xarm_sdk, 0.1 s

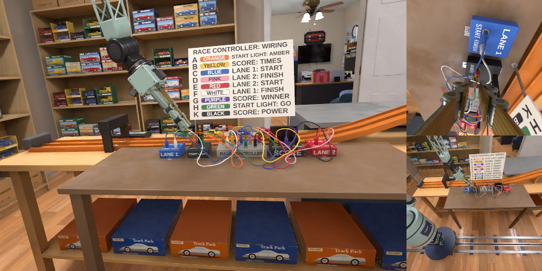R 542 540 130, 57 1 -82, -1 100 0, 20. Base. Camera 758 -314 303, -16 96 -25, 99 15 -7
arm.set_servo_cartesian([541.9, 539.5, 130.1, 180.0, 35.0, -179.2])
arm.set_gripper_position(99)
base.move(0.0, 0.0, 0.0)

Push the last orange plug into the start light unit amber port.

arm.set_servo_cartesian([555.1, 518.8, 164.5, 180.6, 34.9, -179.0])
arm.set_gripper_position(292)
base.move(0.0, 0.1, 0.0)
